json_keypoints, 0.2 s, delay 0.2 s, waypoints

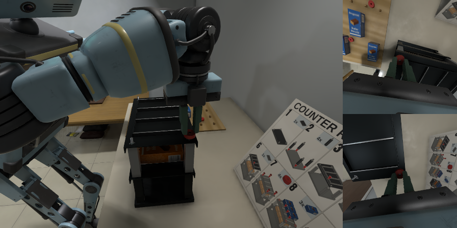R 616 -232 1075, 0 1 -100, 96 27 0, 17. L 575 8 1074, 0 0 -100, 20 -98 0, 17. Base. Camera 602 -588 1307, -7 87 -48, 100 7 -2
{"right": {"points": [615.6, -232.9, 1194.9, 598.1, -236.8, 1074.8, 633.4, -226.9, 1075.0]}, "left": {"points": [575.2, 7.1, 1194.5, 578.5, -10.6, 1074.4, 571.3, 25.7, 1074.6]}, "base": [0.0, 0.0, 0.000]}

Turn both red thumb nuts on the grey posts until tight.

{"right": {"points": [615.0, -231.9, 1194.6, 607.4, -248.1, 1074.5, 623.0, -215.0, 1074.7]}, "left": {"points": [574.6, 7.7, 1194.5, 590.2, -1.2, 1074.5, 558.0, 17.0, 1074.6]}, "base": [-0.6, 0.3, 0.001]}
